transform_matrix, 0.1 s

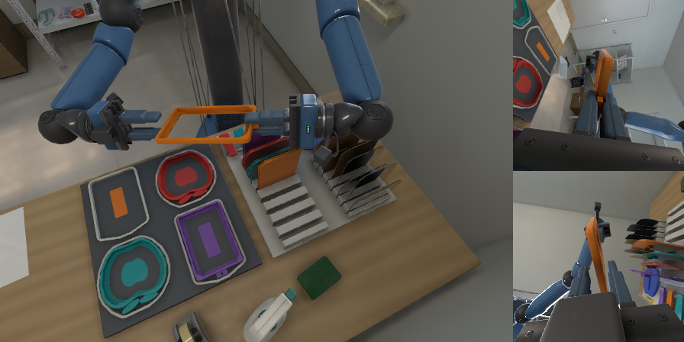R 499 -239 296, 35 93 11, 33 -1 -94, 28. L 569 -54 319, -35 -93 -11, -33 1 94, 11. Base. Camera 901 -142 741, -47 14 -87, 29 96 0
right matrix: 0.875 0.330 0.354 0.499 -0.370 -0.013 0.929 -0.239 0.312 -0.944 0.111 0.296; gripper: 0.028
left matrix: 0.875 -0.334 -0.350 0.569 -0.366 0.013 -0.930 -0.054 0.316 0.942 -0.111 0.319; gripper: 0.011
base: 0.000 0.000 0.000

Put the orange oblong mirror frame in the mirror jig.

right matrix: 0.875 0.331 0.354 0.504 -0.371 -0.013 0.928 -0.224 0.312 -0.944 0.111 0.299
left matrix: 0.875 -0.334 -0.349 0.568 -0.366 0.014 -0.931 -0.054 0.316 0.943 -0.110 0.319; gripper: 0.000
